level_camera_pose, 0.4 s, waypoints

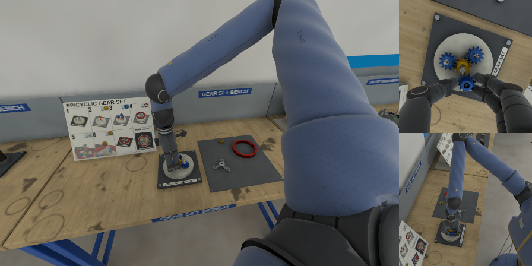R -133 524 469, 0 100 0, 41 0 -91, 30, tips 0 -26 176, 15 26 178, -15 26 178. Head -33 37. Camera 587, 0 60 80, 100 0 0
R467631367500600500541500409030t500500500i500500500m500500500 E500500

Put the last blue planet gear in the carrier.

R467633367500600500541500409015t500509498i500494499m500492498
